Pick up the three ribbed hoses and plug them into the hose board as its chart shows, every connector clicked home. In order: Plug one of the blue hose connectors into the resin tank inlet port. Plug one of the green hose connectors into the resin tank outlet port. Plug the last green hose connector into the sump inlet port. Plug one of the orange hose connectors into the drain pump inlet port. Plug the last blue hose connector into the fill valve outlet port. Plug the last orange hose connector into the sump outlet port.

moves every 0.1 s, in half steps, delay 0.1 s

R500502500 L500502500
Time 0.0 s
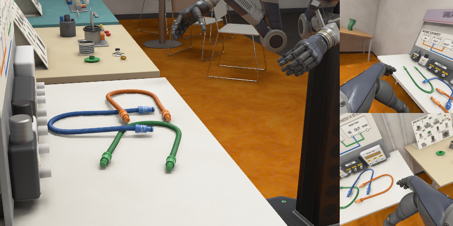C521 R520601738493563422406522526096t515488623i521606624m504606625r487607622l472604602e606617777 L585603632417555504513513598096t515512623i521394624m504394625r487393622l472396602e632595731

B502502500
B507506498
R501504498 B514513497
B521520495
B527525494
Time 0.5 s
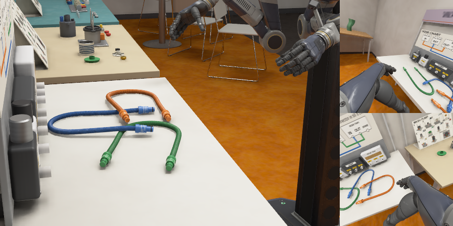C521 R517601732492562422406522527096t515488623i521606624m504606625r487607622l472604602e603617770 L581602626417555505514513598096t515512623i521394624m504394625r487393622l472396602e629595724

B533530493
B538535491
B541538490
B544541490
B548544489
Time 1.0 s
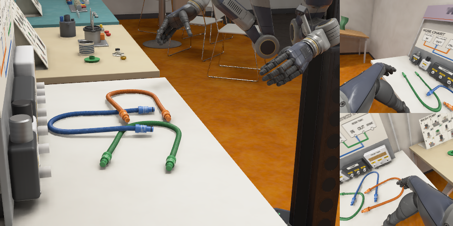C521 R503601710490563423407522530096t515488623i521606624m504606625r487607622l472604602e591617745 L564602602417555508518513598096t515512623i521394624m504394625r487393622l472396602e615595698

B549545488
B549545489
B549545489
B547543489
B544541490
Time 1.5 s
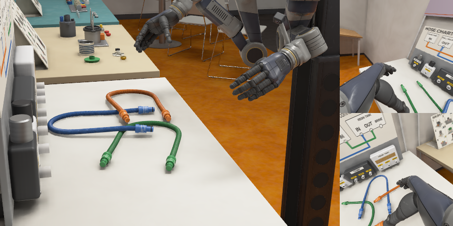C521 R485601682486563423409522534096t515488623i521606624m504606625r487607622l472604602e574617714 L540603572418556511522513597096t515512623i521394624m504394625r487393622l472396602e596595666

B541538491
B537534491
B532529493
B526524494
B519518495
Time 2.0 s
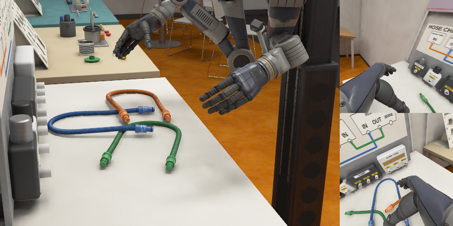C521 R471601663484563424410522537096t515488623i521606624m504606625r487607622l472604602e561617692 L523603551418556514525513596096t515512623i521394624m504394625r487393622l472396602e582595644

L505502504 B513512497
R505502504
hold
hold
hold
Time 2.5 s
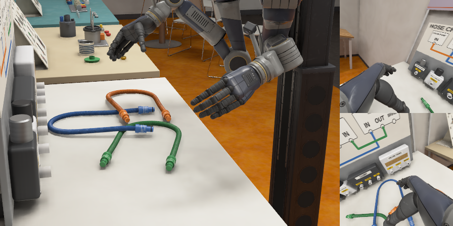C521 R469601661484563424410522538096t515488623i521606624m504606625r487607622l472604602e559617689 L521603548418555514526513596096t515512623i521394624m504394625r487393622l472396602e579595640

hold
hold
hold
hold
R502502501 L502502501
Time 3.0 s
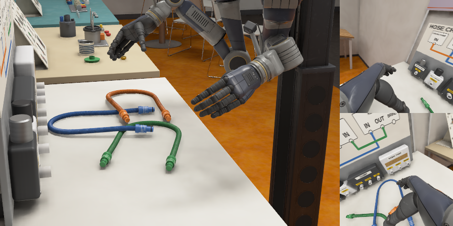C521 R469601660483563424410522538096t515488623i521606624m504606625r487607622l472604602e559617689 L520603548418556514526513596096t515512623i521394624m504394625r487393622l472396602e579595640

Rr500497501
Ri501500500m501500500r500476499l501488505
Ri502500500m502500500r501442481l505457504
Ri502500500r502441455l507438480
Rr503464451l505452456
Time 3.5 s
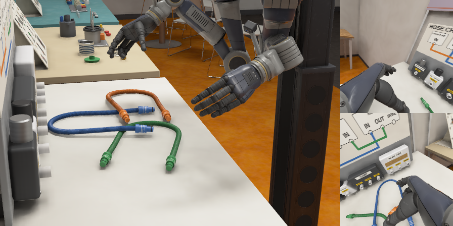C521 R469601660483563424410522538096t515488623i523605624m506606625r489549601l476558604e559617689 L520602548418556514526513596096t515512623i521394624m504394625r487393622l472396602e579595640

Rl503480459
hold
Rr500500497l500501492
R501504498500498500500t500505501i500491501m500494500r500501496
R499508494500492503500t500512501i500485501m500488500r500501496
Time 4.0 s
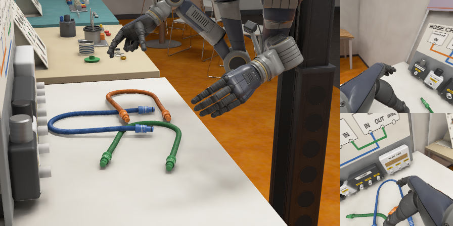C521 R469601660484563424410522537096t515489623i523603625m506605625r490539569l479539561e559617689 L520602548418556514526513596096t515512623i521394624m504394625r487393622l472396602e579595640

R499512489499482504500t500512501i501487500m500488500
R498520480501470506500t500513500i501489500m500488500
R497526472499458507500t500512500i500495500m500488500
R494530465498450509500t500506500i500494500m500495500
R494532462500444510500t500504500i500497500m500495500
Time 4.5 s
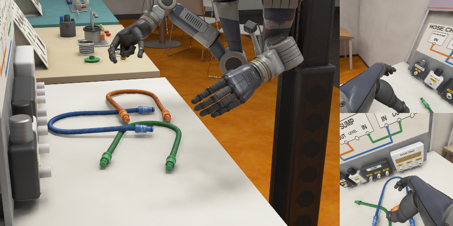C521 R469606654506562422401516506062t515508624i524585625m506586625r490540566l478539560e554618688 L521602548418556514525513596096t515512623i521394624m504394625r487393622l472396602e579595640

R494534462499442512500t500506500i500496500r500500499l501500499
R494534459497442510500t499500500i500499500m501499500r499500500
R495534458495442509500t500501500m501499500r499500500
R497532459494442511500t500499500i500501500r500500501
R497532459493442509500r501500500
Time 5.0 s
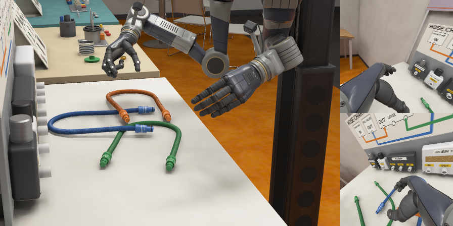C521 R469614643542562433413506451058t515511624i524583625m507583625r490540566l479539559e538618688 L520602548418556514525513596096t515512623i521394624m504394625r487393622l472396602e579595640

R496534456494442508500
R496534456492444507500
R496534456492444507500
R498536455491444505500
R497538452489444504500
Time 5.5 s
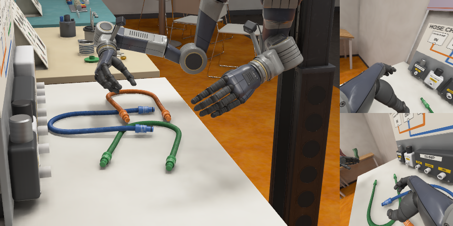C521 R468623631569560460453496412058t515511624i524583625m507583625r491540566l479539559e517612685 L520602548418556514525513596096t515512623i521394624m504394625r487393622l472396602e579595640

R497544446490446503500
R498548445492452504500
R501548447493460502500
R502544453494468501500
R502534466496476502500
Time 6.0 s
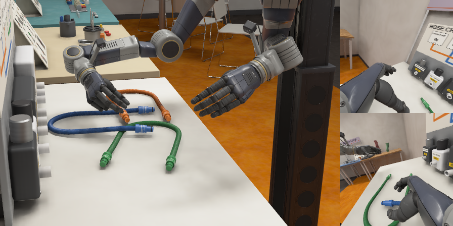C521 R468634618580559488495487401058t515511624i524583625m507583625r491540566l479539559e497598676 L520602548418556514525513596096t515512623i521394624m504394625r487393622l472396602e579595640

R502524478499486502500
R502514491499494502500
hold
hold
hold
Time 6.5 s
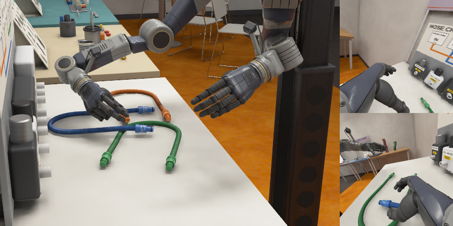C521 R468637615580560493502486401058t515511624i524583625m507583625r491540566l479539559e492592672 L520603548418555514526513596096t515512623i521394624m504394625r487393622l472396602e579595640

R500502500
hold
R506508499t500505500i500495500m500495500
R511514499501502506500
R520522498501502511500t500505500i500495500m500495500
R530532498500502516500t500504500i500495500m500495500
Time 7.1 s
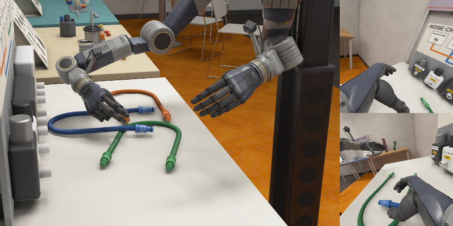C521 R469638615578562493502486401049t515515624i524579625m507579625r491540566l479539559e496597673 L520602548418556514526513596096t515512623i521394624m504394625r487393622l472396602e579595640

R531536496499502514500t500504500i500495500m500495500
R524534499499502512500t500504500i500495500m500495500
R514528498501502508500t500504500i500495500m500495500
R508522499t500504500i500495500m500495500
R506514499499500502500t500504500i500495500m500495500
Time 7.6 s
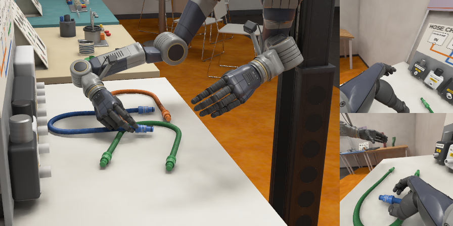C521 R475646614571570492501487401036t515520624i524571625m507571625r491540566l479539559e504604676 L520602548418556514526513596096t515512623i521394624m504394625r487393622l472396602e579595640

Rt500504500i500495500m500495500
Rt500505500i500495500m500495500
Rt500505500i500495500m500495500
Rt500505500i500495500m500495500
Rt500505500i500495500m500494500
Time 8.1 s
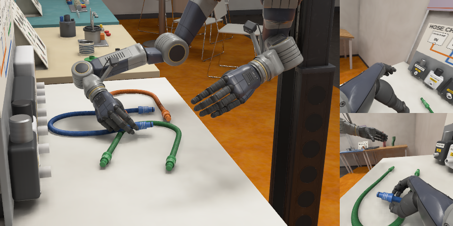C521 R475647614570571491501486401022t515527625i524564626m507563626r491540565l479539559e504604676 L520602548418556514526513596096t515512623i521394624m504394625r487393622l472396602e579595640

Rt500500499i500499500m500494500
Rm500494500
Rm500494499
Rm500494499
Rt500500501m500494500
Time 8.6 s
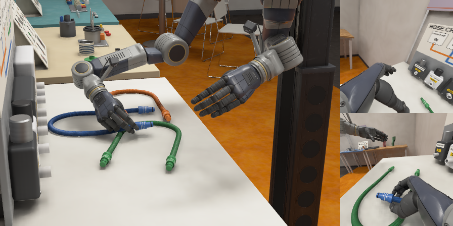C521 R475647614570571491501486401018t515526624i524563626m507555626r491540565l479539559e504604676 L520602548418556514526513596096t515512623i521394624m504394625r487393622l472396602e579595640

Rm499494500
Rm499494499l500500501
Rt502518495i498490497m499491495r499501500l500501499
R503500502t504533488i497482494m498485491r499500498l500500498
R503490502t506542480i496478491m497481487r500500497l501500497
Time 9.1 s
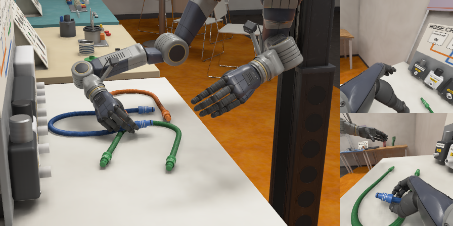C521 R475647614570571491502486401009t515530624i523560625m507548625r490540565l479539559e504604676 L520602548418556514526513596096t515512623i521394624m504394625r487393622l472396602e579595640

R502472501t505535484i497481492m497484489r500500497l501500497
R500454500t503525490i500485495m498488493r500500497
R500452500t502516495i502489497m499491496r500500497l500500498
R503464500t501514496i499489497l500500498
R503482500t501516495i498488496m498489495r500501497l500501498
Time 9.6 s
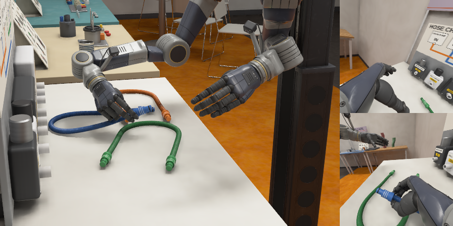C521 R475636614570571491501486401005t516534623i524559626m508549625r490540560l479539555e505605676 L520602548418556514526513596096t515512623i521394624m504394625r487393622l472396602e579595640

R502496501l500501498
Rr500501498l500501498
hold
Rr500501499l500501499
Rl500501499
Rr499501499
R503506500r499501499
hold
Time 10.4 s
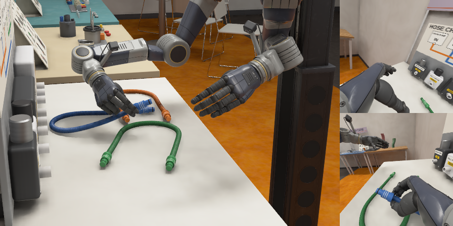C521 R475635614570570491501486401005t516534623i524558626m508549626r490542556l478542551e505605676 L520602548418556514526513596096t515512623i521394624m504394625r487393622l472396602e579595640

Rr500501499
hold
hold
R491498498500504497500
R481492495499510492500
R466482491500518484500
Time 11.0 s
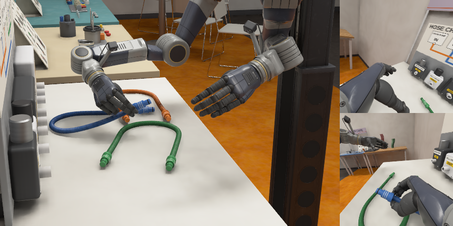C521 R473634614572568488498486401005t516534623i524558626m508549626r490543556l478542551e504604676 L520602548418556514526513596096t515512623i521394624m504394625r487393622l472396602e579595640

R450472489498526480500
R437470489498534480500
R432474492499540482500
R433482498499544489500
R435490505500546497500
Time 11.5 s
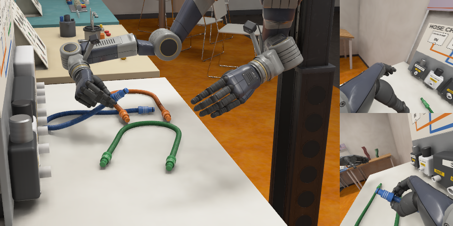C521 R456625610574555462463487408005t516534623i525558626m508549626r490543556l478542551e499600676 L520602548418556514526513596096t515512623i521394624m504394625r487393622l472396602e579595640

R444498517503548502500t501520494i497488496m497487494
R452502526503548505500t501518494m497488494
R462502531505550507500t501521492i497487495m498486492
R472502536506550505500t501517495i498489496m501489494
R479502537506548505500
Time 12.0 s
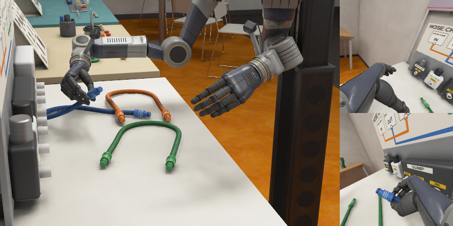C521 R442625616547560435425488434004t516534623i524558626m503548626r490543556l478542551e511609680 L520602548418556514526513596096t515512623i521394624m504394625r487393622l472396602e579595640

R483502538505548504500
R490504535505548504500
R496504535508548503500t502520493i498488495m503489493
R497502533508546503500t502518494m503489494
R498502532506546502500i498489496
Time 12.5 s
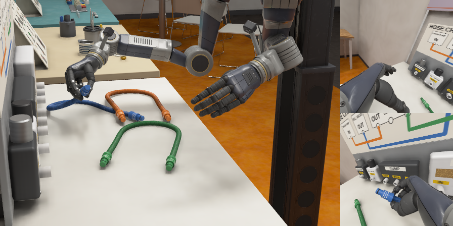C521 R437625626512565425404488474004t516534623i525558626m505549626r490543556l478542551e529616684 L520602548418556514526513596096t515512623i521394624m504394625r487393622l472396602e579595640

R498504532506548499500
R498504532507548498500
R498506532508548499500
R498508529508548499500
R498512529507548498500t502521493i497487495m498486492
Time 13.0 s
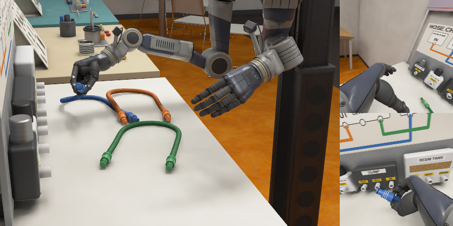C521 R435625635479570432402489519005t516534623i525558626m506549627r490543556l478542551e543618686 L520602548418556514526513596096t515512623i521394624m504394625r487393622l472396602e579595640

R499516530507548498500t502525490i496485494m498484490
R499518530508548496500t502524491
R499520530508548493500t502525490
R499518527510546490500t503529488i497482493m497482489
R497518526514546488500t504532485i497480491m497480487
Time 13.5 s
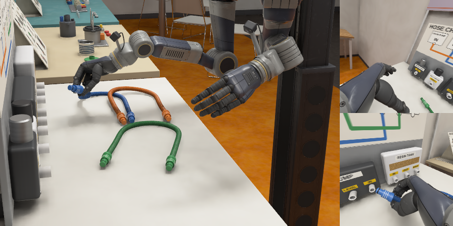C521 R434629644457577453420490559004t516535623i523558626m507549626r490543556l478542551e544618687 L520602548418556514525513596096t515512623i521394624m504394625r487393622l472396602e579595640

R496518528516546487500t504535482i496479490m497479486
R496518528514546486500t504537481i494479490m497477485
R496518528511546483500
R496518525511544483500t504533484i492483492m497479486
R493518525510542485500t505536482i492480491m497477485
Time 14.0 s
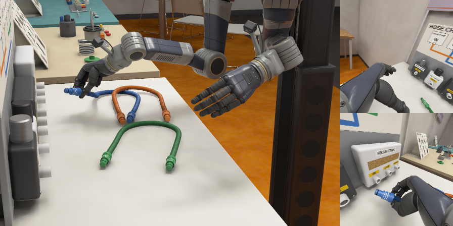C521 R432634653454587483450491586003t516536623i527557625m506550627r490543556l478542551e533616678 L520602548418556514525513596096t515512623i521394624m504394625r487393622l472396602e579595640

R488518521506538487500
R480518512503530487500t503530487i492483493m497480488
R471518505504520488500t502525490i491488495m497482490
R466516498503512490500t501517495i493490497m498486493r500501499l500501499
R469514494502506491500t502519494i497488495m498485492
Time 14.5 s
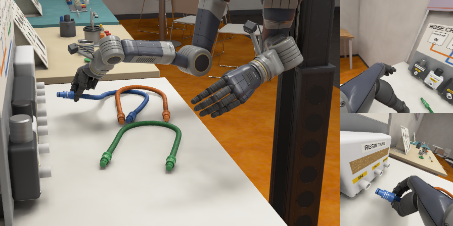C521 R426638656462593498472491596004t516535623i525557626m508551627r490543555l478542551e520610669 L520602548418556514525513596096t515512623i521394624m504394625r487393622l472396602e579595640

R477510494t502523491i496485494m497483490
R485506496501500498500t502523492i497486494m498484491
R494504498t502523491i497486494m499483490r500500501l501499501
Rt503527489i497484493m498482489
Rt504531486i496482492m498480487
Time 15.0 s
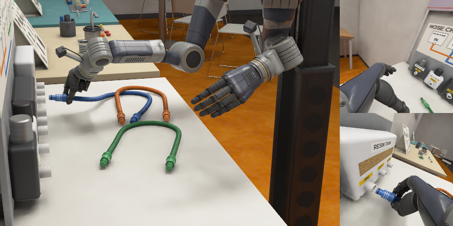C521 R422639655465593499473491596003t515535623i523557626m506550627r490543556l478542551e515608666 L520602548418556514526513596096t515512623i521394624m504394625r487393622l472396602e579595640

Rt504534484i496480491m497478486
Rt505537481i497478490m496477485
Rt504533484i498481491m497478487
R502504501498502499500t503529487i498483492m497480488
Rt503531485i496483492m497479487
